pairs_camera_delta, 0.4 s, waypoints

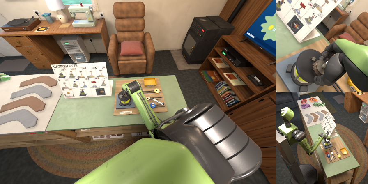R -88 17 750, 0 57 82, -47 -73 50, 45, tips 15 16 124, 24 76 125, 7 77 125, -10 41 60. Base. Head -31 56. Camera 759, 0 -56 -83

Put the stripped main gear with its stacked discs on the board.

position x=+0 y=-10 z=-14 rotation rx=+0.0 ry=-0.2 rz=+0.0 grip=-15 thumb thumb_x=+1 thumb_y=+12 thumb_z=-2 index index_x=-1 index_y=-7 index_z=-1 middle middle_x=+0 middle_y=-6 middle_z=-2 ring ring_x=+0 ring_y=+2 ring_z=-4 | base forward=+0 left=+0 turn_left=+0.0 | head pan=+0.1 tilt=+0.0
